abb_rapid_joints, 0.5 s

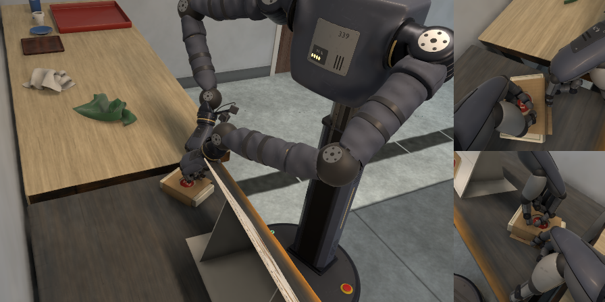R joints 33 73 -98 119 -26 -26 115, 308 -228 800, -6 34 -94, 98 19 1, 63, tips 15 -8 124, 15 96 126, 6 44 74, -10 40 66, -22 39 60. L joints 55 0 -97 80 47 -49 42, 383 -189 825, -25 -2 -97, -60 79 14, 0, tips 16 -42 120, 16 -61 124, 7 -44 67, -10 -41 60, -22 -40 54. Torso joints 787. Camera 1034 526 1639, -59 -55 -59, -72 69 7
T_ROB_R: MoveAbsJ [32.7,73.1,-97.8,119.1,-25.8,-25.7,114.7], vmax, fine, tool0;
T_ROB_R: g_MoveTo 62.9;
T_ROB_R: Set_thumb [15.1,-8.0,124.3];
T_ROB_R: Set_index [15.0,96.3,125.8];
T_ROB_R: Set_middle [6.1,43.6,74.0];
T_ROB_R: Set_ring [-9.8,40.2,66.1];
T_ROB_R: Set_little [-21.6,39.0,59.8];
T_ROB_L: MoveAbsJ [55.2,-0.2,-96.7,79.5,47.2,-49.0,41.6], vmax, fine, tool0;
T_ROB_L: g_MoveTo 0.0;
T_ROB_L: Set_thumb [16.4,-41.8,120.1];
T_ROB_L: Set_index [15.6,-61.2,124.0];
T_ROB_L: Set_middle [6.8,-44.0,67.4];
T_ROB_L: Set_ring [-9.8,-41.0,60.0];
T_ROB_L: Set_little [-21.7,-40.2,54.4];
Set_torso [787.3];

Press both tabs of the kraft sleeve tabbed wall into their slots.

T_ROB_R: MoveAbsJ [32.9,72.9,-97.9,118.7,-25.2,-25.5,114.3], vmax, fine, tool0;
T_ROB_R: g_MoveTo 64.3;
T_ROB_R: Set_index [14.8,98.4,125.8];
T_ROB_R: Set_middle [6.1,43.6,74.1];
T_ROB_R: Set_ring [-9.8,40.2,66.2];
T_ROB_R: Set_little [-21.4,39.0,59.9];
T_ROB_L: MoveAbsJ [54.0,0.4,-97.2,79.6,45.3,-47.6,42.3], vmax, fine, tool0;
T_ROB_L: g_MoveTo 15.2;
T_ROB_L: Set_thumb [15.4,-26.2,124.2];
T_ROB_L: Set_index [15.9,-67.6,125.5];
T_ROB_L: Set_middle [6.3,-44.0,71.2];
T_ROB_L: Set_ring [-9.7,-40.9,63.9];
T_ROB_L: Set_little [-20.9,-39.1,57.4];
